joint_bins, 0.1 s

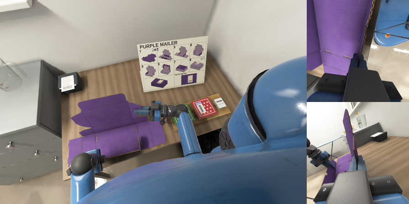R joints 17 -14 100 88 -79 -84, 436 -96 925, 47 88 -5, 87 -47 -15, 6. L joints -14 -27 127 0 -88 -86, 309 158 816, 21 -4 -98, -96 18 -21, 7. Torso joints 689. Base. Camera 89 -28 1599, 46 -21 -86, -42 -91 0

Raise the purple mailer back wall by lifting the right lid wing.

126 138 121 120 129 156 1 128 130 127 128 124 128 0 128 128 128 128
